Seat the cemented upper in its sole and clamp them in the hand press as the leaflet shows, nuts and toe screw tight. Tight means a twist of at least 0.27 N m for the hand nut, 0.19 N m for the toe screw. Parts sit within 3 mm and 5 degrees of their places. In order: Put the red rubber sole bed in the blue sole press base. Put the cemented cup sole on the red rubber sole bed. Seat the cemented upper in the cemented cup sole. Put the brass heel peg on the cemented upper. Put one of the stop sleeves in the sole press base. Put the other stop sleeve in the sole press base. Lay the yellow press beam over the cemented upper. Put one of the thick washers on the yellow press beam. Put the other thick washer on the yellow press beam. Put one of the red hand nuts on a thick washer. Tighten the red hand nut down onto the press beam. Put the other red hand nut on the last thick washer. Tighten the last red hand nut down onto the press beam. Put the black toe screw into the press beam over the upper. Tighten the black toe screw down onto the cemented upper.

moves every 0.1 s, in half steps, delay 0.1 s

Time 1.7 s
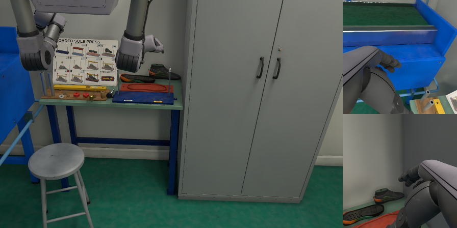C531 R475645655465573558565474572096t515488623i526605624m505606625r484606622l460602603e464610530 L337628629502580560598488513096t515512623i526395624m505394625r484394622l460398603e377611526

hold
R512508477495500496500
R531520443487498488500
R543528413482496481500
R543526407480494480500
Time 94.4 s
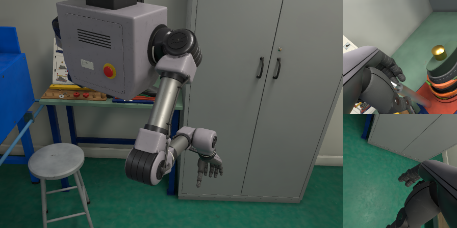C531 R541713479493595471543529585096t515488623i526605624m505606625r484606622l460602603e489638409 L429685675498600504473503404029t515476624i522432625m505431625r489460566l473463560e404647572

L430486523499488502500t500509500i501490500m500491500
L406512519499484502500m500493500
L398528506500484500500
L397540490498486499500t500502500
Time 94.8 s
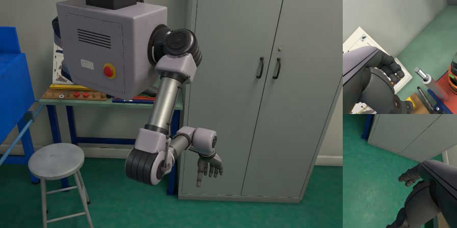C531 R541713479493596471543529585096t515488623i526605624m505606625r484606622l460602603e489638409 L414682679497600503482503402047t515484624i523422625m505422625r489460566l473463560e396644574

L402544476497488498500
L407546467497490498500
L411546458497490498500
L409544451492488497500
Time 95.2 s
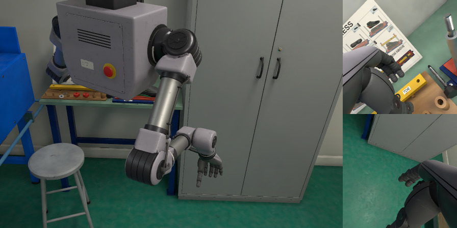C531 R541713479493595471543529585096t515488623i526605624m505606625r484606622l460602603e489638409 L395691674498600501490501401049t515485624i523421625m505422625r489460566l473463560e382642569

L414536455492488497500
L445520473
L478508489498498499500
hold
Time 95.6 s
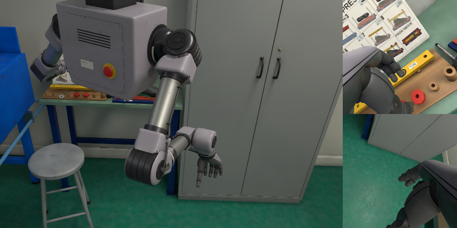C531 R541713479493595471543529585096t515488623i526605624m505606625r484606622l460602603e489638409 L380698666500600497496497400049t515485624i523421625m505422625r489460566l473463560e368638563

hold
B500501499
B498509490
B493523473
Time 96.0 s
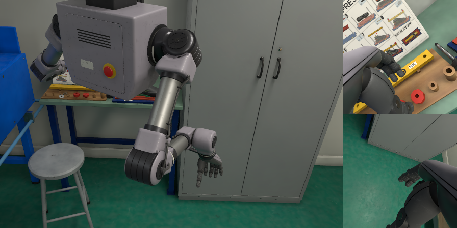C531 R541713479493595471543529585096t515488623i526605624m505606625r484606622l460602603e489638409 L381698666501600497496497400049t515485624i523421625m505422625r489460566l473463560e368638563

B489538455
B486550442
B485554437
B486551441
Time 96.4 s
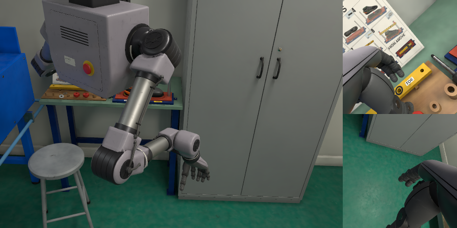C531 R523713472489595472554529579096t515488623i526605624m505606625r484606622l460602603e467638409 L389698679500600497483497402049t515485624i523421625m505422625r489460566l473463560e364638576

B489540452
B493526469
hold
hold
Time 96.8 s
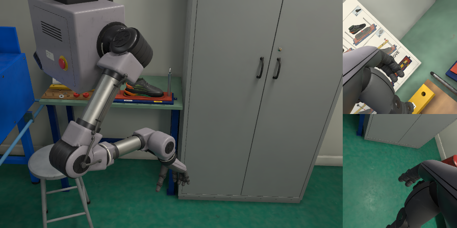C531 R506713469486596474563529572096t515488623i526605624m505606625r484606622l460602603e438638414 L397697691499600497471497404049t515485624i523421625m505422625r489460566l473463560e360638593

hold
hold
hold
hold
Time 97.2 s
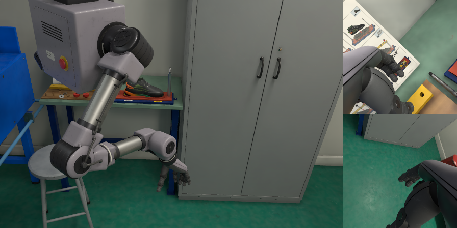C531 R506713469486595474563529572096t515488623i526605624m505606625r484606622l460602603e438638414 L398698690500600497471497404049t515485624i523421625m505422625r489460566l473463560e360638593

hold
L466516502500492500500
L432530507500484500500
L410538507500478500500
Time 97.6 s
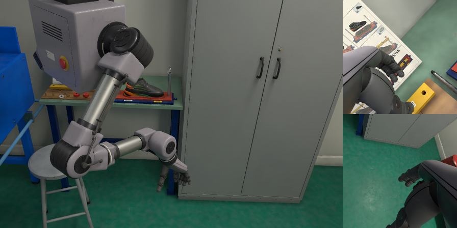C531 R507713469486595474563529572096t515488623i526605624m505606625r484606622l460602603e438638414 L394700691500600497474497403049t515485624i523421625m505422625r489460566l473463560e359638593

L412534507503478500500
L414534505504478498500
L413534502503480500500
L413534499503482502500
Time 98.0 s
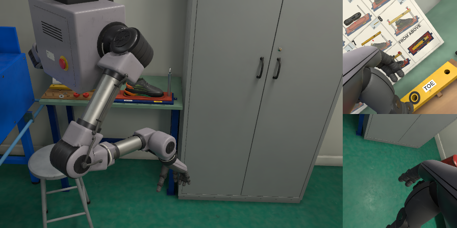C531 R506713469486595474563529572096t515488623i526605624m505606625r484606622l460602603e438638414 L378706692501600498488498401049t515485624i523421625m505422625r489460566l473463560e355635592

L421534495503484502500
L449524494502488501500
L480510497
hold
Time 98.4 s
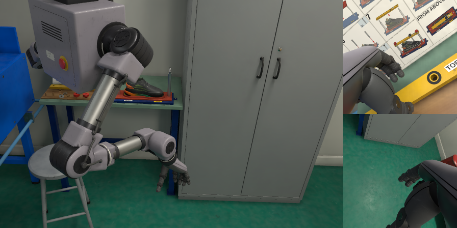C531 R506713469486595474563529572096t515488623i526605624m505606625r484606622l460602603e438638414 L362712691501600499500499400049t515485624i523421625m505422625r489460566l473463560e353635591

hold
L503516500
L502530501502502501500
L502536501
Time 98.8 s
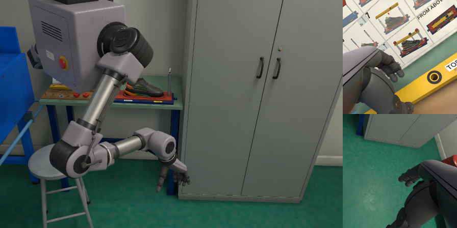C531 R506713469486595474563529572096t515488623i526605624m505606625r484606622l460602603e438638414 L363714691500600500499500400049t515485624i523421625m505422625r489460566l473463560e354636591

L500530500
L499526502
L500520500
L500512500
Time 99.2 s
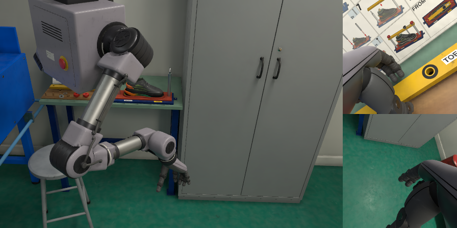C531 R506713469486595474563529572096t515488623i526605624m505606625r484606622l460602603e438638414 L363720691500600500499500400049t515485624i523421625m505422625r489460566l473463560e360639592

L500504500
hold
Lt500498500i500501500m500501500
Lt500495500i500504500m500505500
Lt500495500
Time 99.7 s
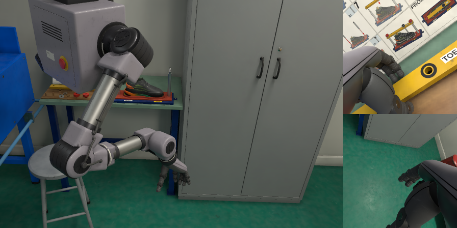C531 R506713469486595474563529572096t515488623i526605624m505606625r484606622l460602603e438638414 L363721691500600500499500400047t515484624i523422625m505422625r489460566l473463560e362639593

Lt500495500i500504500m500505500
Lt500496500i500504500m500505500
Lt500496500m500505500
Lt500496500i500504500m500505500
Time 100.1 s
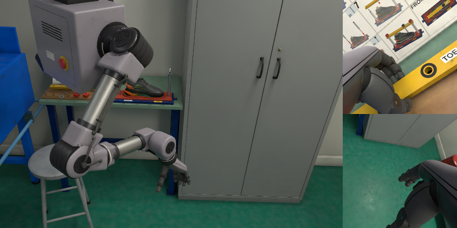C531 R506713469486595474563529572096t515488623i526605624m505606625r484606622l460602603e438638414 L363721691500600500499500400036t515479624i523427625m505429625r489460566l473463560e362639593

Lt500501500i500503500m500499500
Li500504501m500499500
Lt500497499i500499500m500502499
Lt501490498i500503499m500506498r500500499l500500498
Lt501483496i500506498m500509497r500500497
Lt501483496i499508498m500509497l500500497
Lr500500497
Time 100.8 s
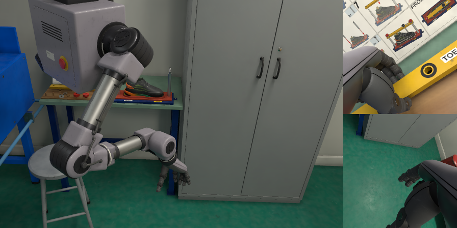C531 R506713469486595474563529572096t515488623i526605624m505606625r484606622l460602603e438638414 L363721691500600500499500400032t515476624i523429625m505430625r489460565l473463558e362639593

L500496500r500500497l500500498
L500486500l500500498
L499474502r500500497l500500498
L499466504
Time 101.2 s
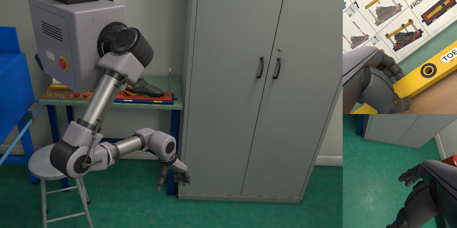C531 R506713469486595474563529572096t515488623i526605624m505606625r484606622l460602603e438638414 L363721691500600500499500400031t515476624i523430625m505430625r489460561l473463556e361639592

L499468504r500499497l500499498
L502476501
hold
L499494502r500499498l500499498
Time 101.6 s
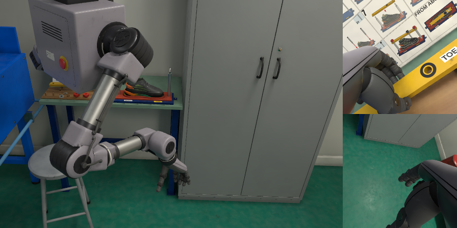C531 R506713469486595474563529572096t515488623i526605624m505606625r484606622l460602603e438638414 L363716691500600500499500400031t515476624i523430625m505430625r488459558l473462553e356637591

hold
L505494504
L537472518497500500500
L570450533495502504500r500499500l500499499
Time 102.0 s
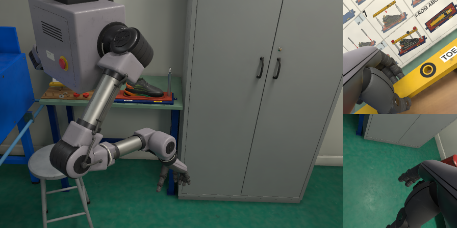C531 R506713469486595474563529572096t515488623i526605624m505606625r484606622l460602603e438638414 L363715691500600500499500400031t515476624i523430625m505430625r488458556l472461551e355637591

L591434541495502504500
L595432537495502504500
L591436526496502502500
L596434522496504502500
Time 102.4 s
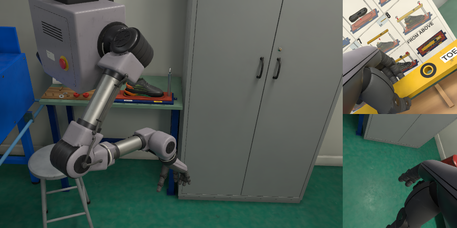C531 R507713469486595474563529572096t515488623i526605624m505606625r484606622l460602603e438638414 L379704698498600497498497400031t515476624i523430625m505430625r488457556l472460551e363637596

L596434520496504502500
L598434516
L598436509499504502500
L599440505
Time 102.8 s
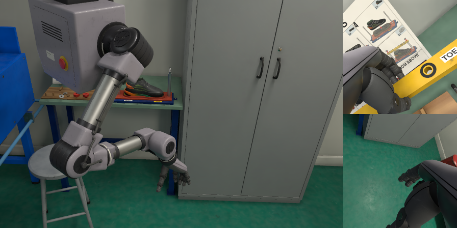C531 R506713469486595474563529572096t515488623i526605624m505606625r484606622l460602603e438638414 L398691702497600495496494400031t515476624i523430625m505430625r488457556l472460551e375638601

L600440500
L602440494500502500500
L600444488
L602448482502504501500
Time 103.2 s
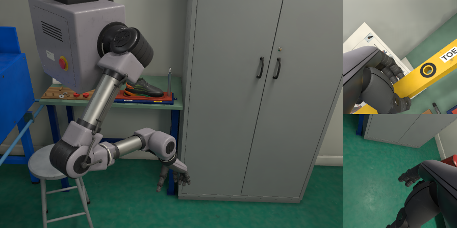C531 R506713469486595473563529572096t515488623i526605624m505606625r484606622l460602603e438638414 L419680701496600494494494400031t515476624i523430625m505430625r488457556l472460551e390638604

L605452477503502500500
L602458472
L601466463503500500500t503484496m500509497
L599474455504498498500
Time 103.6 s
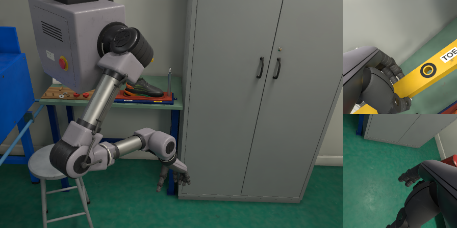C531 R506713469486595473563529572096t515488623i526605624m505606625r484606622l460602603e438638415 L440670697496600496493496400031t515476624i523430625m505430625r488457556l472460550e405639603

L595486444504496498500
L590496437504496498500
L570508440504496498500
L554516445502494497500
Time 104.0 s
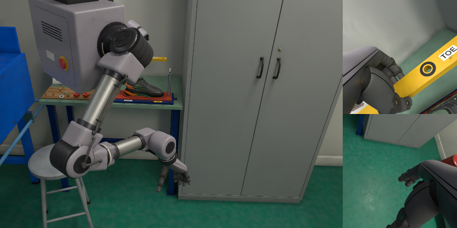C531 R506713469486595473563529572096t515488623i526605624m505606625r484606622l460602603e438638415 L459667686497600499495499400031t516476624i523430625m505430625r488457556l472460550e419642595

L533520457
L521516468500496500500t500484496
L510508483500498500500
hold
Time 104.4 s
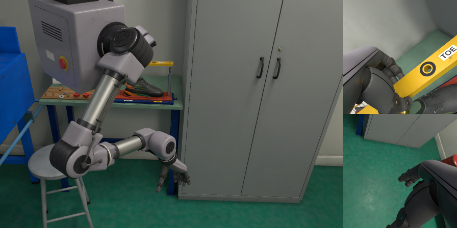C531 R506713469486595473563529572096t515488623i526605624m505606625r484606622l460602603e438638414 L467671676498600500498500400031t516476624i523430625m505431625r488457556l472460551e425646587

hold
hold
L499496504499502502500
L499498504499504502500
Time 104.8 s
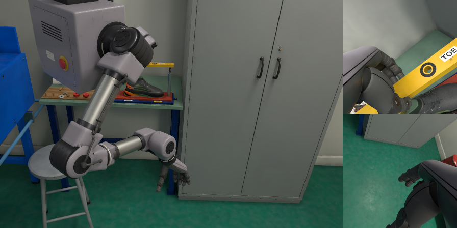C531 R506713469486595474563529572096t515488623i526605624m505606625r484606622l460602603e438638414 L468672676498600500499500400031t515476624i523430625m505430625r488457556l472460550e425646586

hold
L499496502
hold
hold
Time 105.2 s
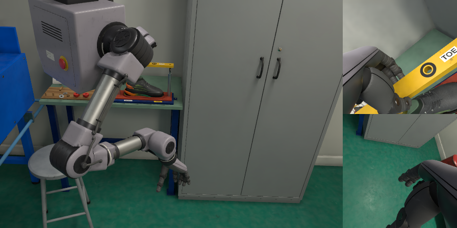C531 R506713469486595474563529572096t515488623i526605624m505606625r484606622l460602603e438638414 L468672676498600500497500400031t515476624i523430625m505430625r488457556l472460550e425646586

hold
hold
L500498500
L502500501500500503500
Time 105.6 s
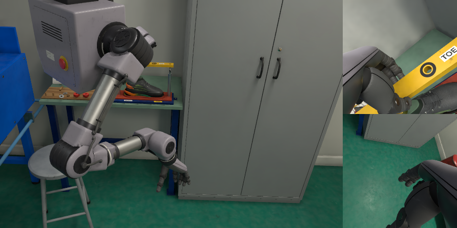C531 R506713469486595474563529572096t515488623i526605624m505606625r484606622l460602603e438638414 L468672676498600500497500400031t515476624i523430625m505430625r488457556l472460550e425646586

L502502501
hold
L500502500
L500504500
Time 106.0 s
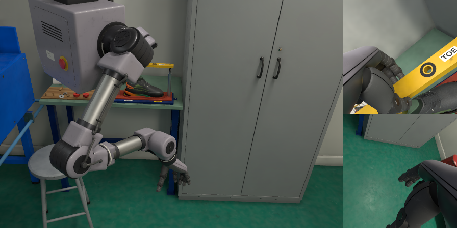C531 R506713469486595474563529572096t515488623i526605624m505606625r484606622l460602603e438638414 L468672676496600500497500400031t515476624i523430625m505430625r488457556l472460550e425646586

L500506500
L502506501
hold
hold
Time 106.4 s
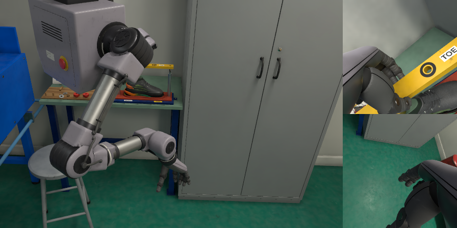C531 R506713469486595474563529572096t515488623i526605624m505606625r484606622l460602603e438638414 L468674676496600500497500400031t515476624i523430625m505430625r488457556l472460551e425646586

hold
L500496500
hold
L500504500
L500520500
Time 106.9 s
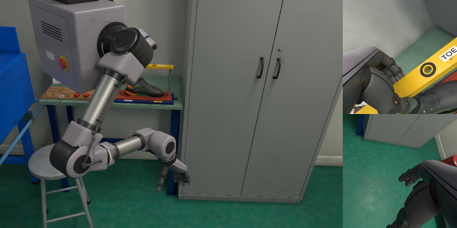C531 R506713469486595474563529572096t515488623i526605624m505606625r484606622l460602603e438638414 L468674676496600500497500400031t515476624i523430625m505430625r488457556l472460551e425646586

L500530500
L500530500
L500524503
L500518503
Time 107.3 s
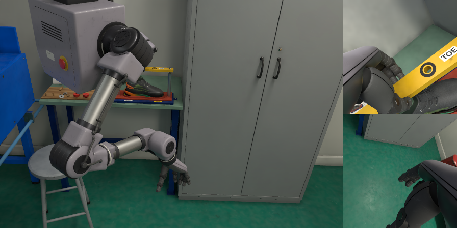C531 R506713469486595474563529572096t515488623i526605624m505606625r484606622l460602603e438638414 L468680676496600500497500400031t515476624i523430625m505430625r488457556l472460550e425647585

L500512500
L500506500
hold
hold
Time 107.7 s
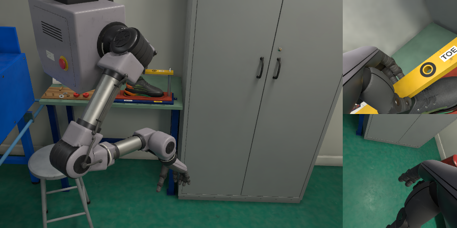C531 R506713469486595474563529572096t515488623i526605624m505606625r484606622l460602603e438638414 L468683676496600500497500400031t515476624i523430625m505430625r488457556l472460550e424648584

L500498500t500483496i500506499m500509497
L500500500t500492499i500503500m500505499
Lt501500500i500501500m500501500
Lt500501500i500499500m500499500
hold
Lt500500499i500499500m500499500
Lt500501500i500499500m500499500
Lt500505500i500495500m500495500
Lm500495500r500502505l500501504
Lr500503506l501502506
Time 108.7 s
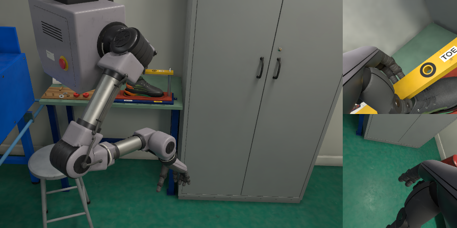C531 R506713469486595474563529572096t515488623i526605624m505606625r484606622l460602603e438638414 L468683676496600500497500400040t515481624i523426625m505426625r488457556l472460551e424648584

Lm500498500r500502507l501502507
Lr500501505
Lr500500504l500500503
Ll500500502
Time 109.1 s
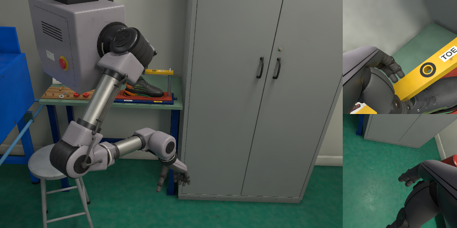C531 R506713469486595474563529572096t515488623i526605624m505606625r484606622l460602603e438638414 L468683676496600500497500400045t515483624i523424625m505423625r489460563l473462558e424648584

hold
Lr500500501
L500490500
L500474500
L502460501
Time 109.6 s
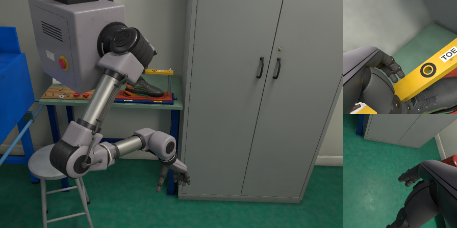C531 R506713469486595474563529572096t515488623i526605624m505606625r484606622l460602603e438638414 L468681676496600500497500400045t515483624i523424625m505423625r489460566l473462559e424648584

L502458501
L500466500
hold
L500496500
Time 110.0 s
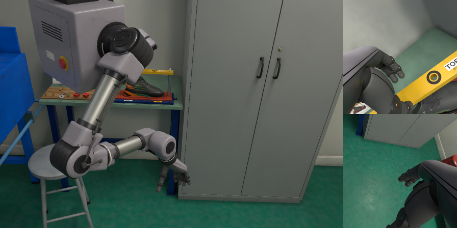C531 R506713469486595474563529572096t515488623i526605624m505606625r484606622l460602603e438638414 L468674676496600500497500400045t515483624i523424625m505423625r489460566l473462559e425647586

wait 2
Li500498501m500501500
Lt500507502i501491502m500511495
Lt500517502i502482502m500525480
Lt500524499i502477499m500531460
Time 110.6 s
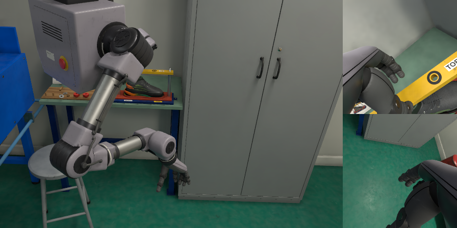C531 R506713469486595474563529572096t515488623i526605624m505606625r484606622l460602603e438638414 L468674676496600500497500400047t515485625i523420626m505426624r489460566l473462559e425646586

Lt500521497i502481497m500520461
Lm500508471
Lm500501488
Lm500501494
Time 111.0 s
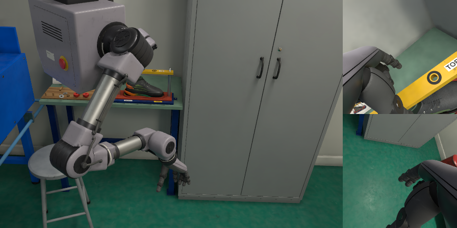C531 R506713469486595474563529572096t515488623i526605624m505606625r484606622l460602603e438638414 L468674676496600500497500400069t515510624i526396625m505456581r489460566l473462559e425646586

hold
hold
Lm500500499
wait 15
L456484502499494502500t500494501i499505501
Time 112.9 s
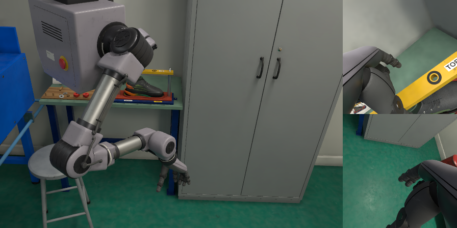C531 R506713469486595474563529572096t515488623i526605624m505606625r484606622l460602603e438638414 L468674676496600500497500400071t515512623i526395624m505456574r489460566l473462559e425646586

L415472503498490503500t500491501i499508501
L388472506499490504500t500488501i499511501
L388480506499492504500t500489499i499511500
L385492506498494506500t500489494i499511496
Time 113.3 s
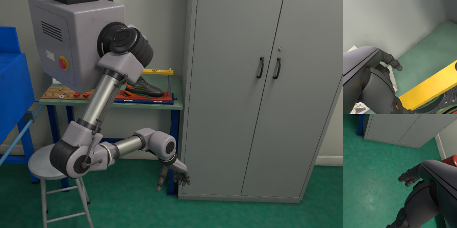C531 R506713469486595474563529572096t515488623i526605624m505606625r484606622l460602603e438638414 L451669677495600499503500400055t515501624i525405626m505456574r489460566l473462559e415649588

L386500509497496508500t500489489i499510491
L386510512497496508500t500490486i499510487
L390518512498496506500t500490489i499509488
L390528512496498505500t500495494i499509492
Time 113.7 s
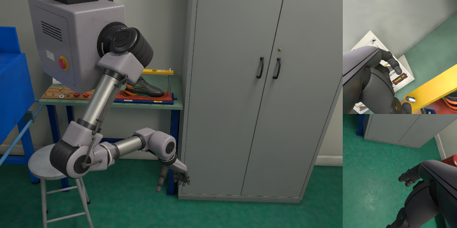C531 R506713469486595474563529572096t515488623i526605624m505606625r484606622l460602603e438638414 L428670678490599497506498400033t515487612i524420615m505456574r489460566l473462559e394649591

L392534514498498503500t501496498i500504497
L394540515498496503500t501497500i500503500
L395546516497496500500t501496500i500502500
L398550516498494499500t500498500i500501500
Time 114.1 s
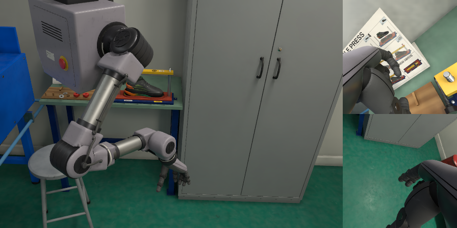C531 R506713469486595474563529572096t515488623i526605624m505606625r484606622l460602603e438638414 L406677681487599495508496400024t516481608i523426610m505456574r489460566l473462559e370644592

L398554516500494497500t500498499i500502499
L400558512501492496500t499500500i500501500
L400560510502492494500i500500501
L402560506502490494500i500499500
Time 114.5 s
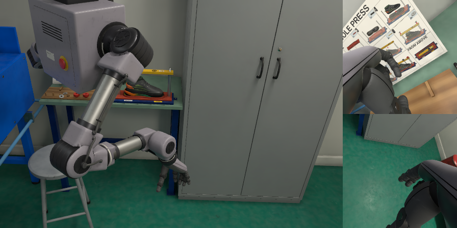C531 R506713469486595474563529572096t515488623i526605624m505606625r484606622l460602603e438638414 L386689684490599494513495401021t516479608i523428609m505456574r489460566l473462559e353635591

L405560503503490492500
L404562498505490494500
L404564490505490494500
L414562485505492494500
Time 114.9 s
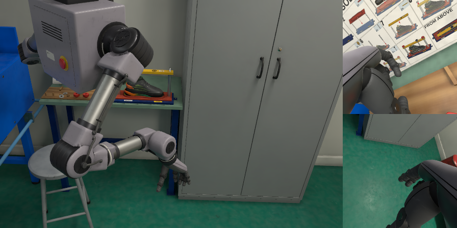C531 R506713469486595474563529572096t515488623i526605624m505606625r484606622l460602603e438638414 L366701684495600496520497402022t515479608i523427609m505456574r489460566l473462559e344630589

L422560481505494494500
L435554476505494496500
L446546475504496498500
L456542475504496498500
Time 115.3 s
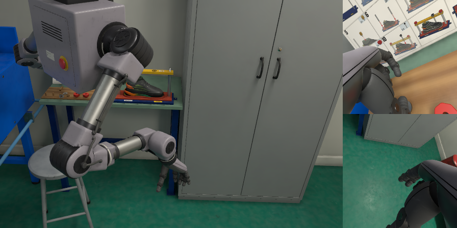C531 R506713469486595474563529572096t515488623i526605624m505606625r484606622l460602603e438638414 L351713680499600499524499403022t515479608i523427609m505456574r489460566l473462559e341630584

L461534478
L476522485
hold
hold
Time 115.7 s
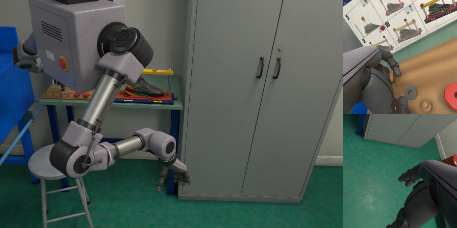C531 R506713469486595474563529572096t515488623i526605624m505606625r484606622l460602603e438638414 L344719676500600500525500403022t515479608i523427609m505456574r489460566l473462559e340632581

hold
L499520502
L499538502
L503540500
